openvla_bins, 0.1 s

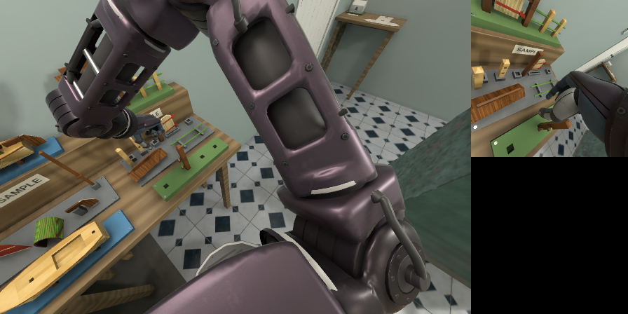R -238 -43 446, 1 59 81, 13 -80 58, 11, tips 12 23 104, 13 56 105, 5 37 62, -8 34 55, -18 32 50. Base. Camera 1285, 0 -59 -81

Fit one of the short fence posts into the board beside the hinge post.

121 128 129 128 119 117 36 128 128 128 128 128 128 128 128 128 128 128 128 128 128 128 128 128 128
